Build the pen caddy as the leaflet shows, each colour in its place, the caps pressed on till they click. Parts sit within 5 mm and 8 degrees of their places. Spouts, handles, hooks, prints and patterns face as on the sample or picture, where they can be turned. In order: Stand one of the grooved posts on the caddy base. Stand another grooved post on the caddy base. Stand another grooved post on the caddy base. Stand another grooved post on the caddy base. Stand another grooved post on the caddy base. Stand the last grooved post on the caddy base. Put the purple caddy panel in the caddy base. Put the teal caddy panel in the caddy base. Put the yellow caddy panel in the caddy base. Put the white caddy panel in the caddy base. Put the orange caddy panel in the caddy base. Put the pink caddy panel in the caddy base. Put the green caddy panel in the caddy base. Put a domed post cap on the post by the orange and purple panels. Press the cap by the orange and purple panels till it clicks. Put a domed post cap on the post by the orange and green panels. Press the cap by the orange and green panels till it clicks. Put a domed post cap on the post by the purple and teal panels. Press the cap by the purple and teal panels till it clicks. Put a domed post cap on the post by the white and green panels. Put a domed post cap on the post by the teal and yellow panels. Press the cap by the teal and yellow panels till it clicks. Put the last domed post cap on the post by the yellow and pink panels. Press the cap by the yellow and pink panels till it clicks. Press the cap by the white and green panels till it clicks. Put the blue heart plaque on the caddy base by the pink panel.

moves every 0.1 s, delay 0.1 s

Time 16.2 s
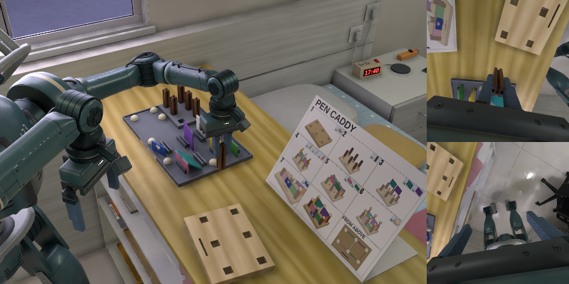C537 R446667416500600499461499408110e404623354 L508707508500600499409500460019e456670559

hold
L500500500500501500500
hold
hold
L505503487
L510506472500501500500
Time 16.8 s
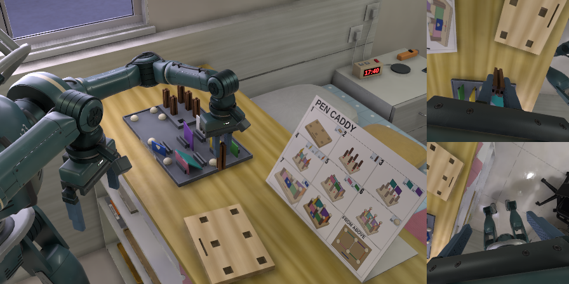C537 R446667416500600499461499408110e404623355 L508707508500600499408500460019e456670559

L515508460
L518510453500502500500
L519512450500502500500
L519512449500502499500
L519511449500502499500
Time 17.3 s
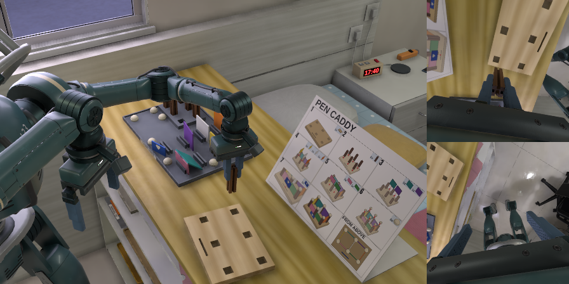C537 R446667416500600499461499408110e404623355 L516712486499600500407499463019e468674541

L519511450500502499500e518500453
L519512450500502500500e515498450
L519512450500503500500
L518513451
L516515457500502499500
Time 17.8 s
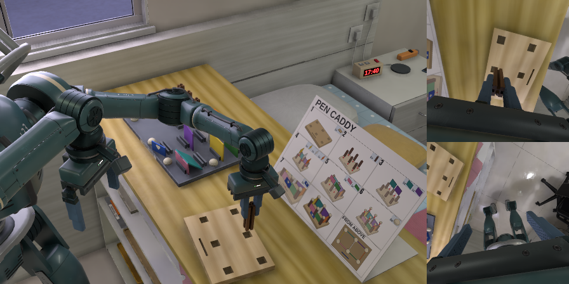C537 R446667416500600499461499408110e404623354 L526718458499600500406499467019e477675513

L510517472
L505516488
L502511498
hold
hold
